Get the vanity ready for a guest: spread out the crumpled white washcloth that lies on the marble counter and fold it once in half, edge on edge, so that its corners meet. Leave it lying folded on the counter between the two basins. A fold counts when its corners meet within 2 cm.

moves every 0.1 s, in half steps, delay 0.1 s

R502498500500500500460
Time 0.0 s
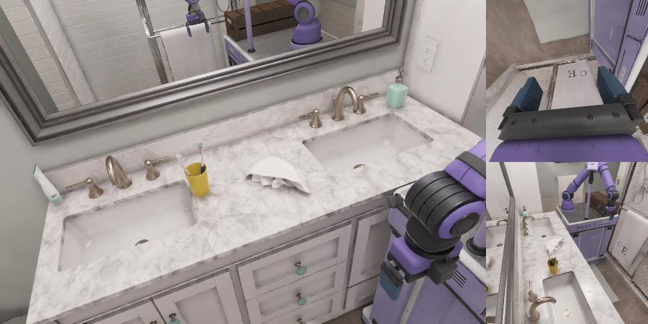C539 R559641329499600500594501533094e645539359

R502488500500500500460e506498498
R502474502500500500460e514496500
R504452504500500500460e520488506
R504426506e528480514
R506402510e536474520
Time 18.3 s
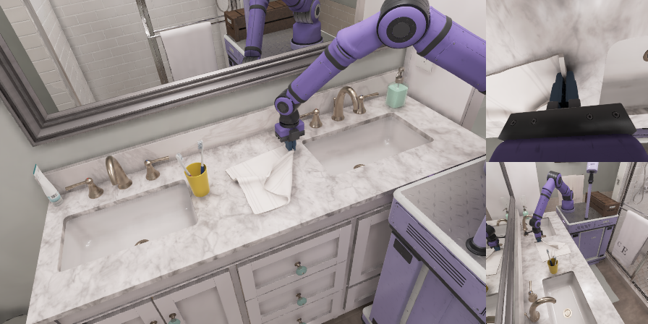C539 R522685493500600500594500534003e589566452

hold
R502498498
hold
R502498498500502500527
hold
hold
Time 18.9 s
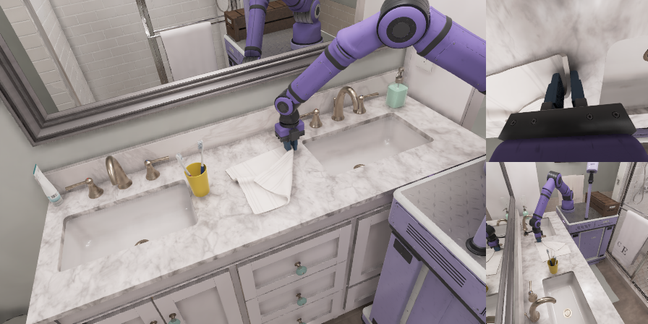C539 R522685493500600500594500533030e588566452

hold
hold
R502488498
R502474498
R500456496500502500500
R496444492500506496500
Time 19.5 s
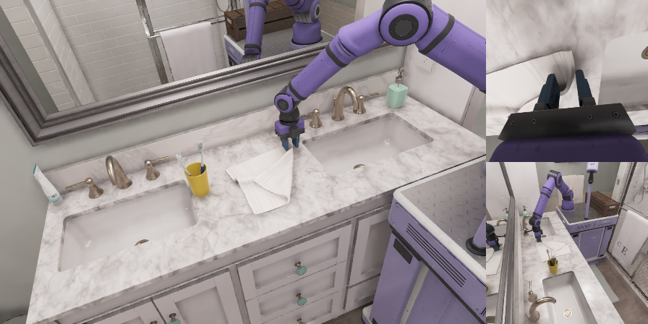C539 R522680493500600500595500532030e590563451

R482446478498520488500
R466462462496538478500
R458480450496548472500
R454486444496552470500
R454490444494554470500
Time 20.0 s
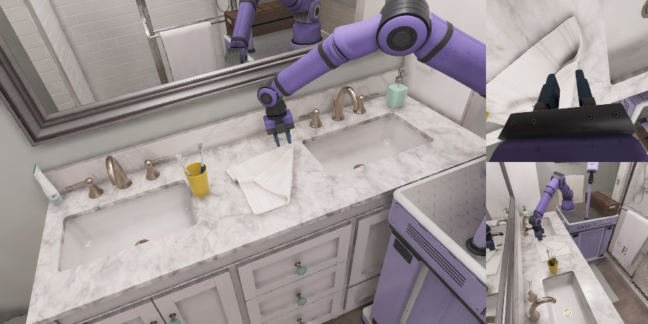C539 R513671482519598493598481498030e583571443

R456492446494554470500
R454492444494554470500
R452490442494552470500
R454500446494550472500
R458516450494548474500
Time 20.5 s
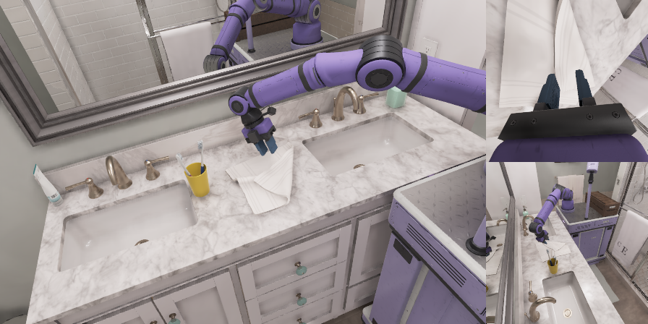C539 R499669468537589473577454455030e573593443

R472526464496534480500
R488530482498516490500
R498522494
R502510498
hold
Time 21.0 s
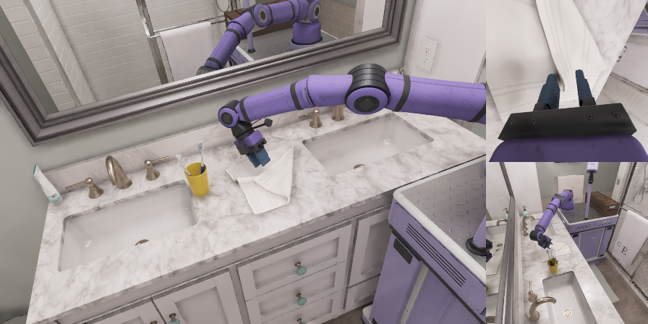C539 R495675463541585466564447445030e570606446

hold
hold
R504506498
R508514494
R510522492
R510524490
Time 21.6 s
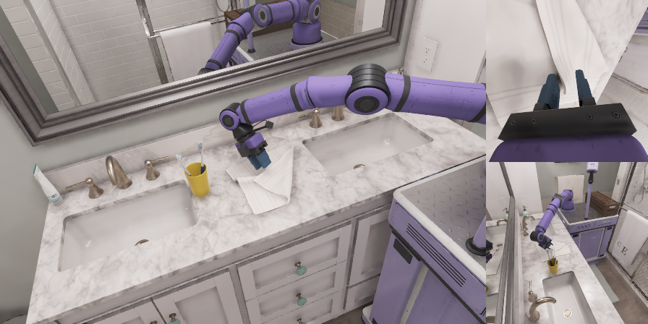C539 R496679462541585466564447445030e570606445

R510522492498502502500
R508516494
R506506496500500500500
hold
hold
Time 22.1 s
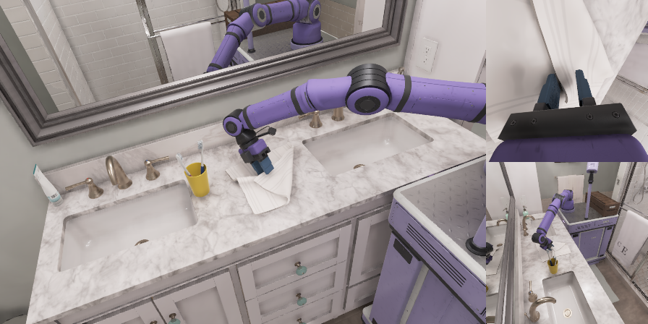C539 R498683460540585465564447445030e570606444

R502498500
R502498500500500500470
hold
hold
hold
hold
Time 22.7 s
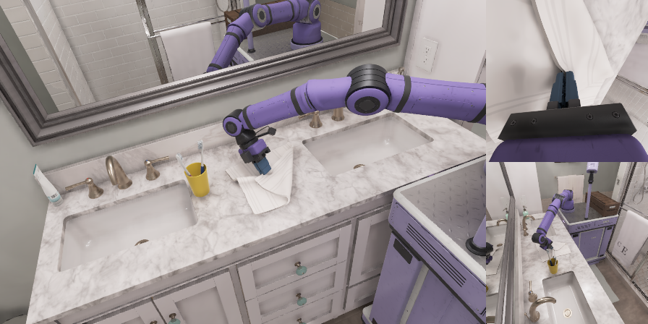C539 R497683461540585465564447445003e570606444

hold
R510488498508494512500
R520476498514486524500e516406450
R528462496522480534500e530376432
R534456498528476542500e546360428
R540450496530470544500e560360432
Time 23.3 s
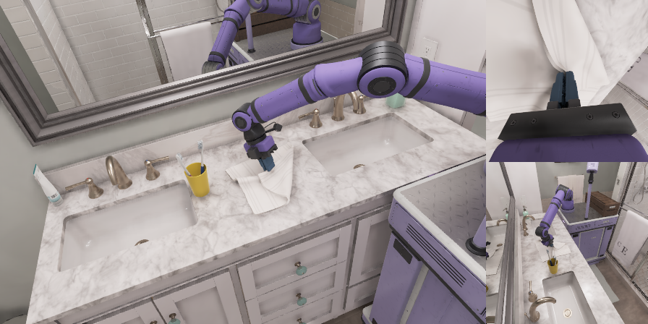C539 R503677460522596482581472449003e576581431

R546454496528466542500
R560468490518458530500
R578480484510446518500
R590490481504440508500
R592500481500440502500
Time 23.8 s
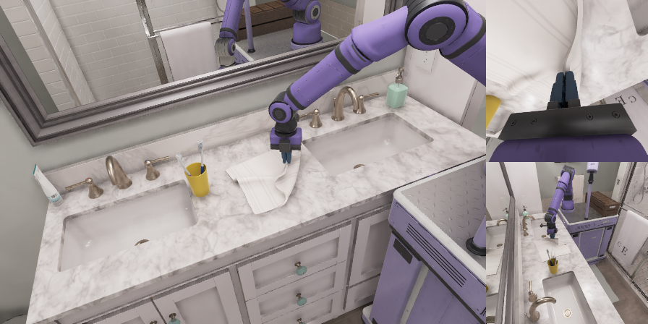C539 R521670458499600500599501488002e594553424

R586520480500444500500
R578540482500448498500
R570552484500454498500
R558552488500462500500
R544542490500472500500
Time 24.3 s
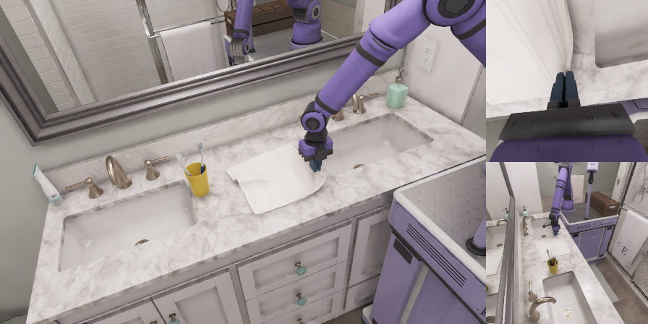C539 R541681454500600500594500535002e599547430

R530526492500482500500
R516510496500490500500
hold
R502498498
hold
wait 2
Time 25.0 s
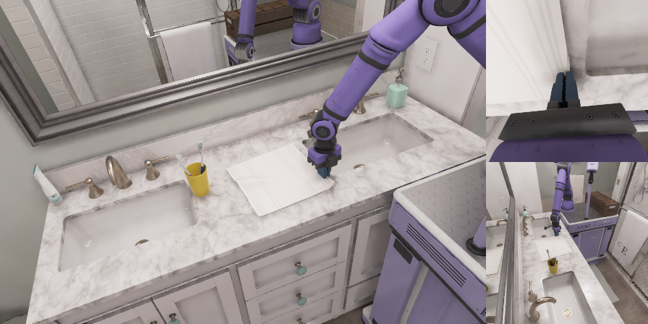C539 R545685453500600500590500543002e599548432

R500498498
hold
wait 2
R502498500500500500534
hold
hold
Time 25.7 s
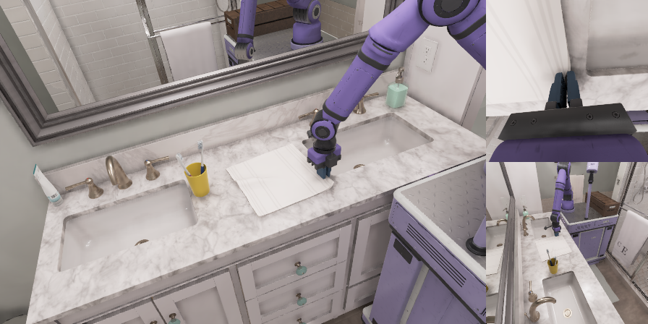C539 R544685453500600500590500543028e598548432

hold
R502490498
R500478498
R496464494500492500500
R490452486502478498500
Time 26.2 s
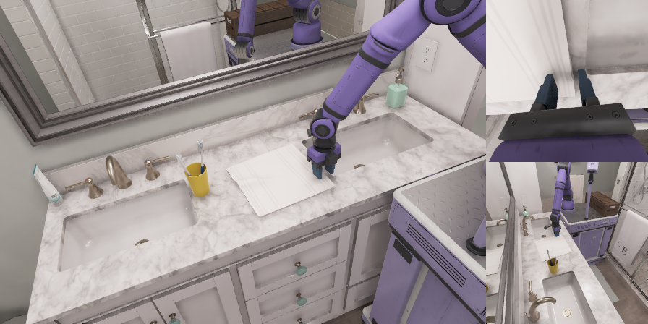C539 R544682453500600500590500543036e601546431

R482456478504464498500
R474472472504450498500
R470486470506442498500
R470494468506440498500
R470494468506442498500
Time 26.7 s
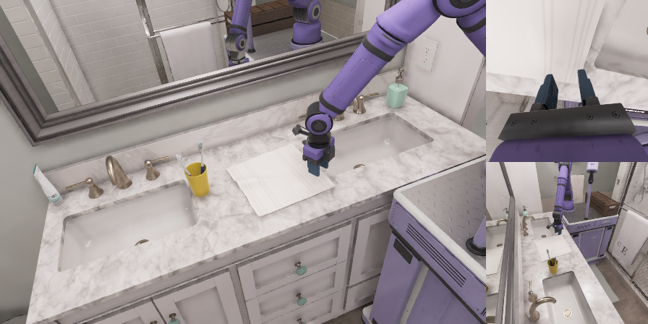C539 R537674446501600505564496577036e602544428

R468494466504442498500
R468494466504442498500
R470496470506442498500
R470496466506440498500
R470496468504442498500
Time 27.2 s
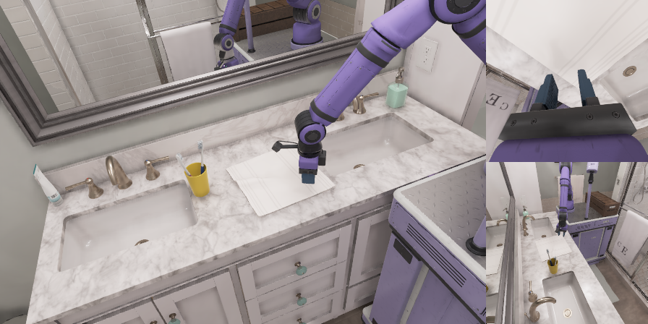C539 R527673437499599510507490599036e599547427

R470500468504444498500
R470510470506446500500
R476520474504454500500
R486526484502474500500
R496520492502490500500
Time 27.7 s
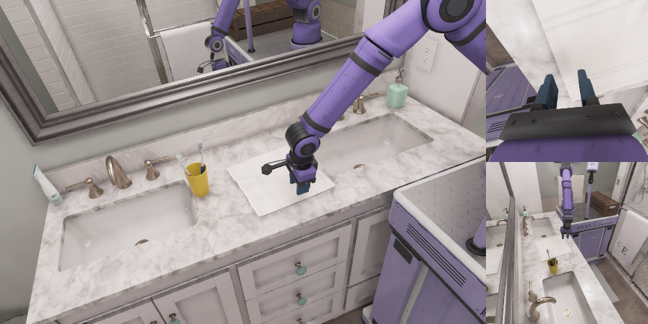C539 R520677430495599513465487593036e594552427

hold
hold
hold
hold
R502508498
R502518498
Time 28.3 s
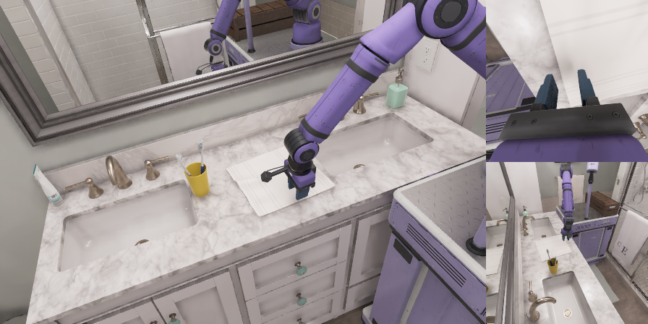C539 R520679429495599513463486592036e593554427

R502526498
R502526498498498502500
R504526498
R504520500500500500500
R502510498
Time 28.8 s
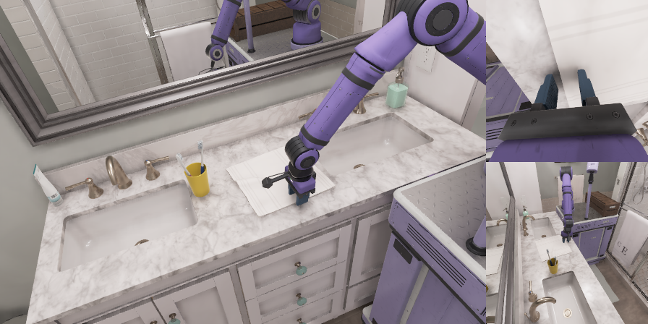C539 R520686429494599512462486591036e590558427

hold
hold
R502498498500500500495
hold
hold
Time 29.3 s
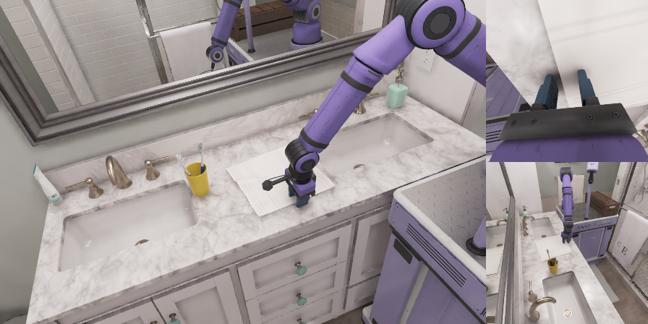C539 R520687429495599512462486592031e590558427

R502498500500500500495
hold
R502496498500500502495
hold
R502498498500500500495
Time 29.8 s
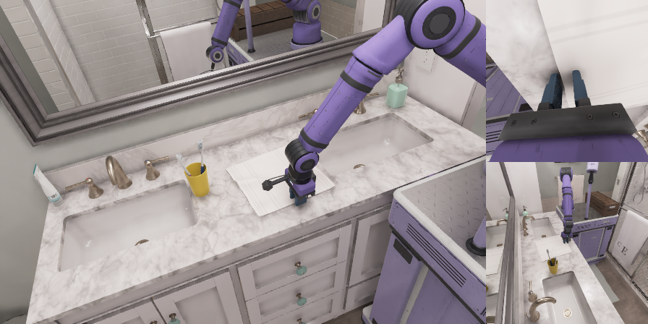C539 R520687429494599512462486592021e590558427

hold
R502498500500500500495
R502498500
R502500498500500500497
hold
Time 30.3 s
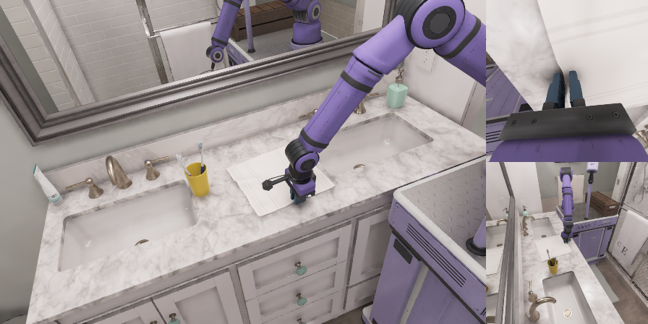C539 R520687429494599512462487592007e590558427

R502500500500500500497
R502500500
hold
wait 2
R502496502482500492500
R500490506462498482500
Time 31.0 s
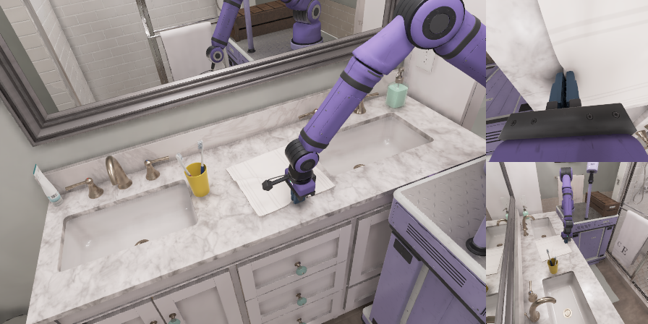C539 R520687429495599511462489592004e590559432

R496484514450498478500
R494480512444498478497
R494480516442498476500
R492478520442498476500
R490480528442498476505
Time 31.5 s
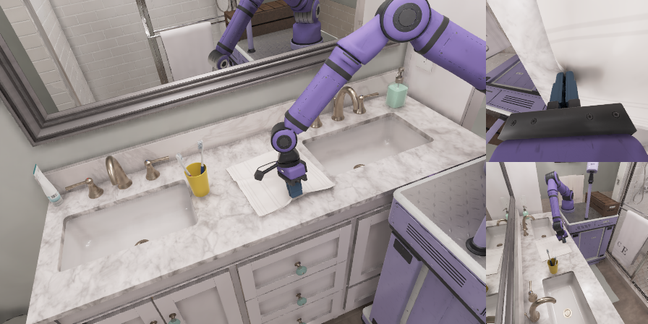C539 R518683433517592464463539584003e589573466

R486482536444500478500
R478488550462500484500
R474490560486500494500
R476490560518500508500
R478488558544500520500
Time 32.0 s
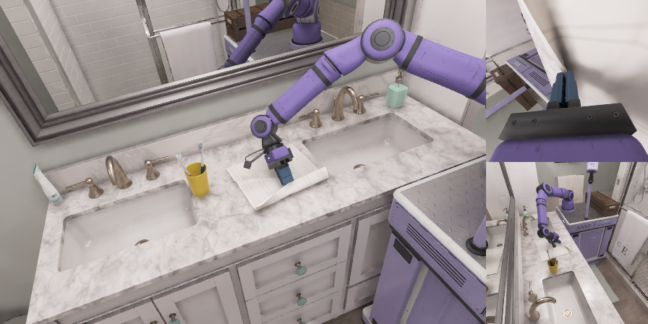C539 R513680446528574439470567568003e588588478

R474482558554500526500
R470480570554500526500
R464480584550500522500
R457480596542500518500
R459484594532500514500
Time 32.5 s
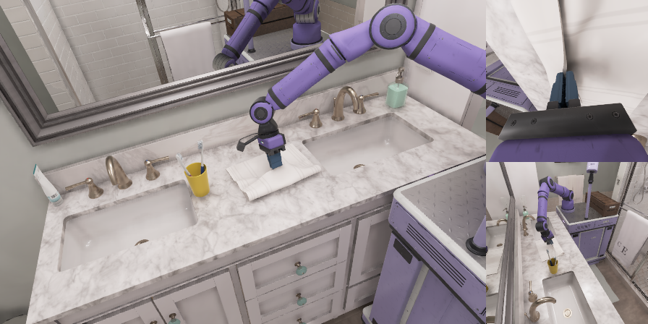C539 R504676466510597479460523589003e589576469

R464490584522500510500
R474500560512500506500
R486510538
R494506516
R500500504
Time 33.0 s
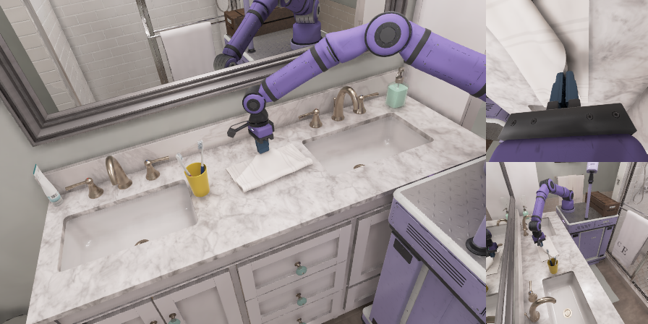C539 R496676483504600492459509591003e586581470

hold
R502498498502500500500
hold
hold
hold
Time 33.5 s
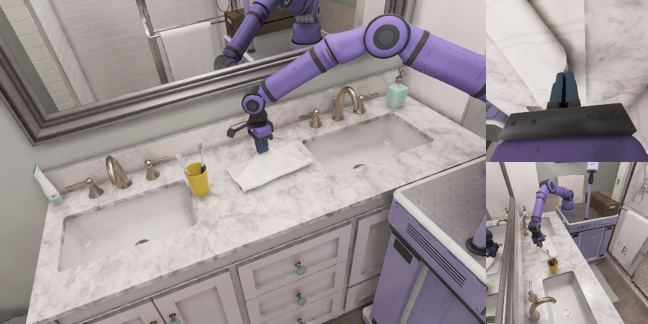C539 R496676483504600492459508591003e586581470

hold
R508492488
R514484474
R520478454
R526476440496500498500
R532482428488500496500
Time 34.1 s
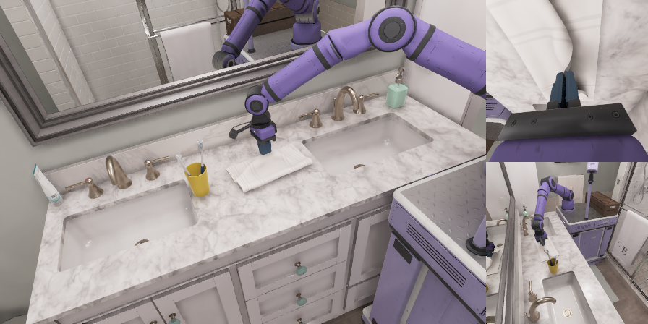C539 R500673474504600491459510591003e589574466

R538494420480500492500
R538508420470500486500
R536514422462500482500
R534522428452500480500
R530524436448500478500
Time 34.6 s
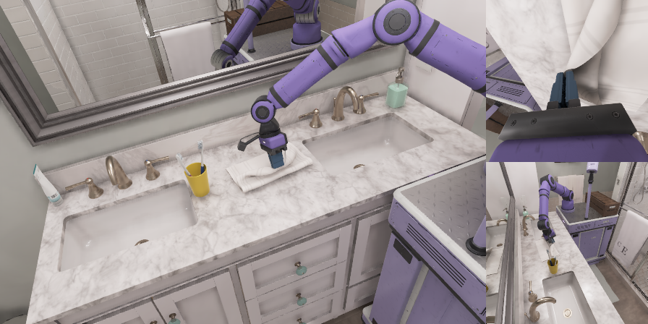C539 R509675453517591463462541583003e590576471

R522522454456500480500
R514514466468500486500
R510506482482500492500
hold
hold
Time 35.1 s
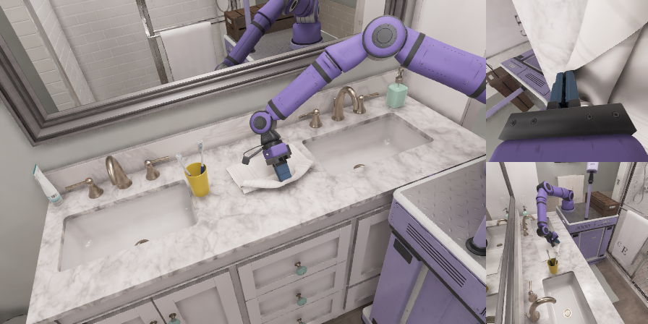C539 R513679445527577442468564570003e588586477

hold
hold
hold
hold
hold
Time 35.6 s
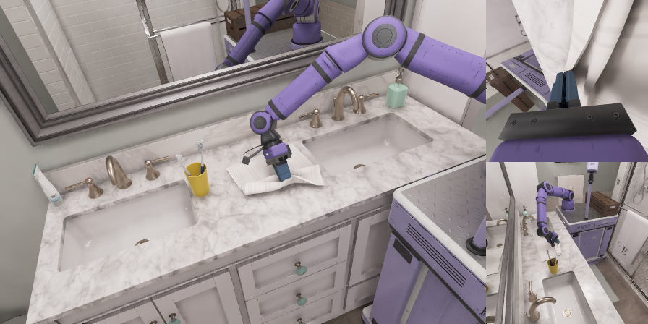C539 R513679445526577442468564570003e588586478

hold
hold
hold
hold
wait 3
R506502488516500508500
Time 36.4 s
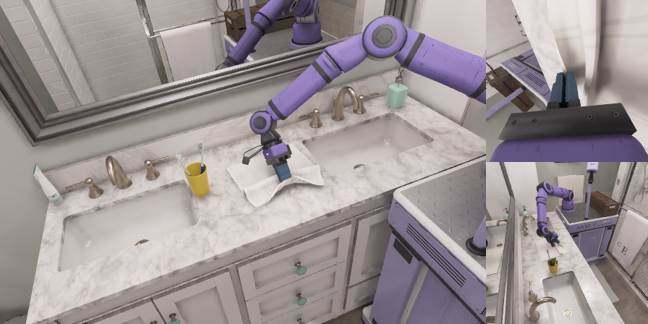C539 R513679445527577442468564570003e588586478

R512504476534500516500
R514502468548500522500
R516504468554500524500
R518504466556500524500
R518504464556500524500
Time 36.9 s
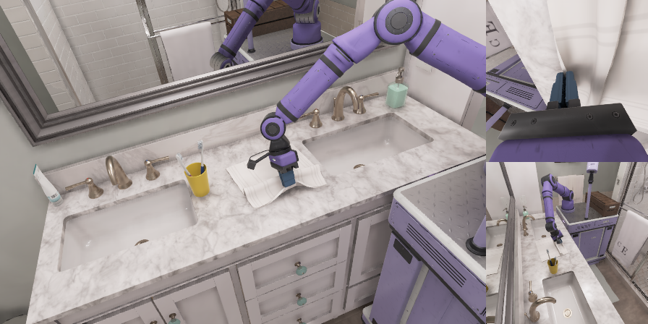C539 R516681439511596475461528588003e590565457

R520512456552500522500
R524520450544500520500
R520518460532500514500
R514512470520500510500
R508506484510500506500
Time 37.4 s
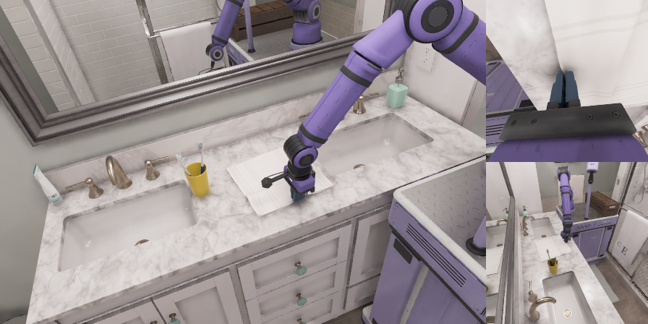C539 R521686427493599514460484590003e591557426

hold
hold
R502498498
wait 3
R504500498
hold
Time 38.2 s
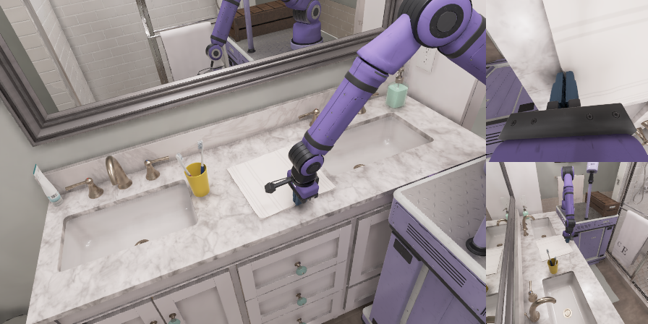C539 R521686426492598515460483590003e591556424

hold
hold
R502498500500500498533
hold
hold
hold
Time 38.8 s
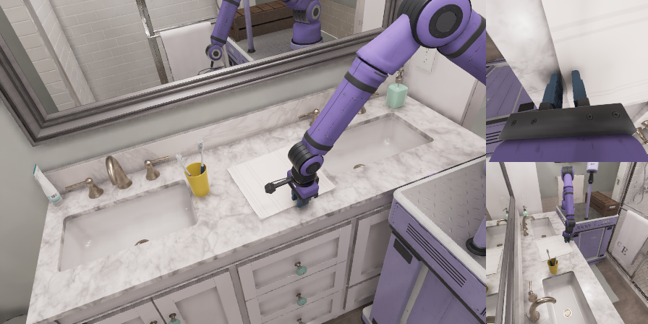C539 R521686427493599515460483590036e591557424

R502490498
R502476498
R504460506500508502500
R510450520496522502500
R516454536492538504500
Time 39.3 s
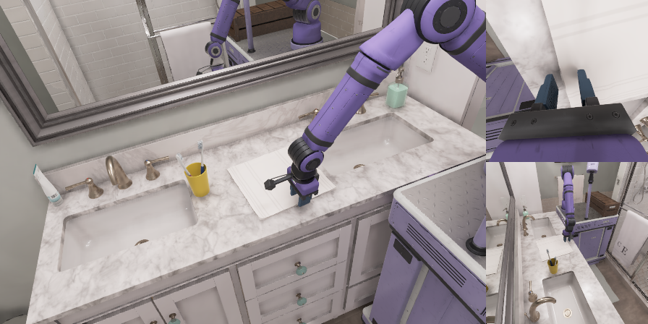C539 R522680428493599515464483592036e595552426

R522472550490552504500
R524488554490560504500
R524494556490562504500
R522492556488562504500
R522492558488560504500
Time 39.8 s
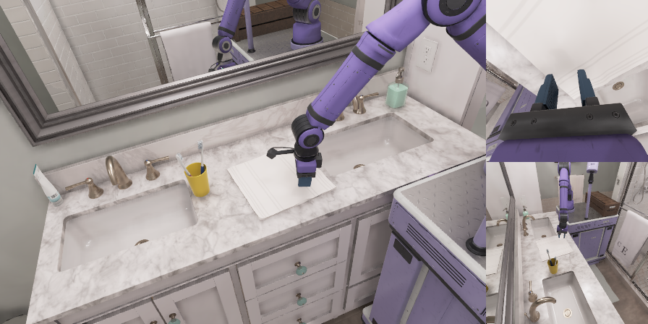C539 R527675442495600508516493598036e599548434

R524492556488560504500
R524492556488560504500
R522492556490562504500
R522492556490562504500
R522498554490558506500
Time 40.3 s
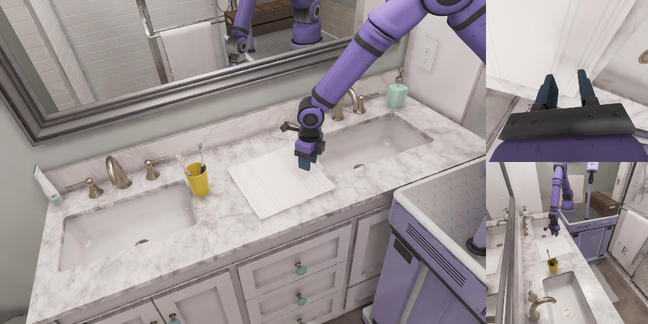C539 R533674458494600500569504573036e603545442

R522506554490558506500
R516516542490546504500
R510526524494526502500
R506522508498510500500
R504510500
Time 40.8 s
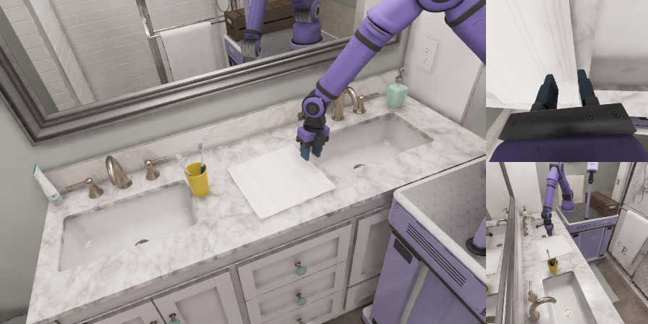C539 R536678469489599495591512540036e603547448

hold
hold
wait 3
R500496498
hold
hold
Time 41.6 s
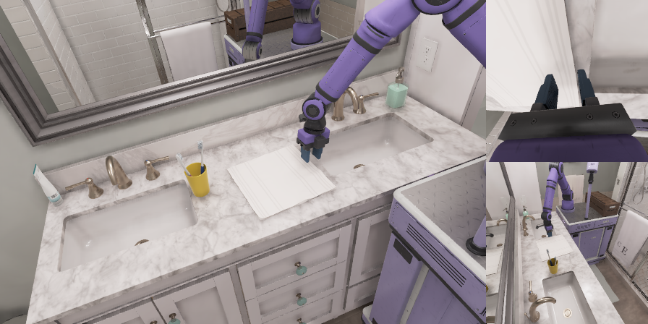C539 R536679469490599495591512540036e602548448

hold
R502508498
R500518498
R500526498
R500528498502500502500
R502528498
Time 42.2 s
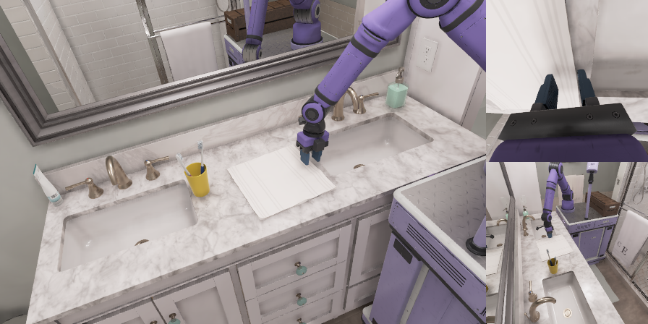C539 R536683469489599495591512540036e599551449

R502522498500500502500
R502510498
hold
hold
hold
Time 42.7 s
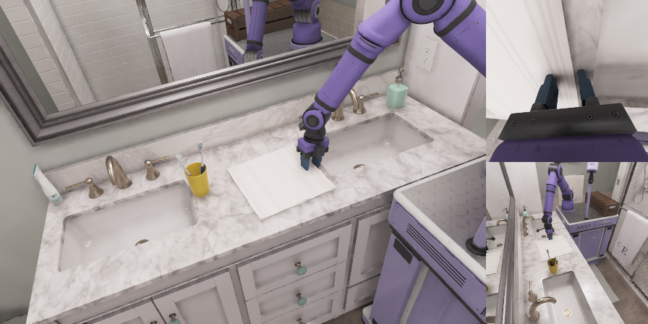C539 R536687469488599496591512540036e598553450

R502498498500500500495
hold
R500498498500500500495
R500498500500500500495
R502500500500500500495
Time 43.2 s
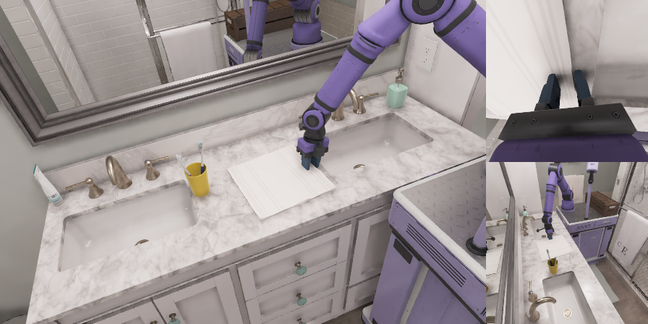C539 R536687469489599495591512540026e598553450

R502500498500500500495
R502500498500500500495
R502500498500500500495
R502500498500500500495
R502500498500500500495
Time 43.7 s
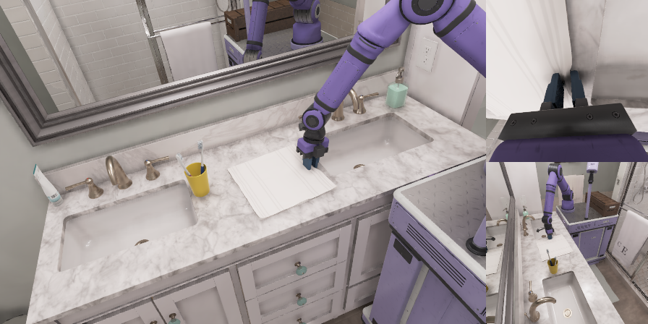C539 R536688469489599495591512540013e598553451

R502500500500500500496
R502502500500500500497
R502500498500502500497
hold
hold
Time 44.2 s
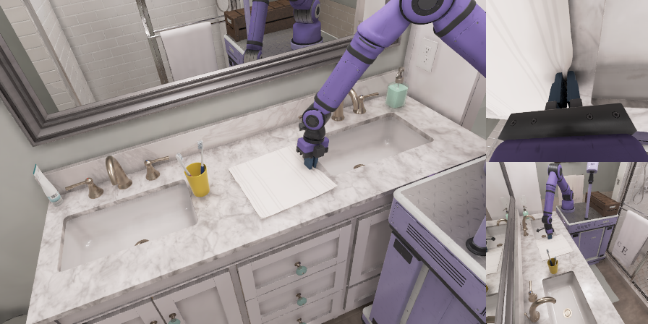C539 R536688469488599495591513539006e598553451

hold
R500496498510498478497
R498492498518498456500
R492486494524500448500
R492482496526500444500
